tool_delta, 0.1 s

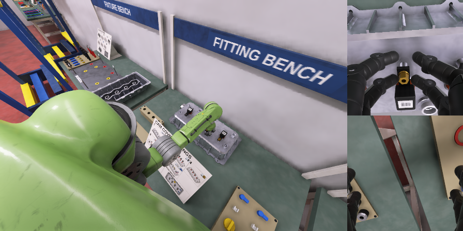R 460 638 -286, 0 100 0, -45 0 89, 126, tips 18 -74 147, 18 74 147, -18 74 147, -18 -74 147. L 222 706 402, 9 99 10, -64 -2 77, 16, tips 18 16 147, 18 -16 147, -18 -17 147, -18 16 147. Base. Head 38 53. Camera 805, 0 80 60, 100 0 0

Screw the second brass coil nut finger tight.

R500500500i500500500m500500500 L497491500500501441501t500500500i500500500m500499500r500499500 B500500500 E499500
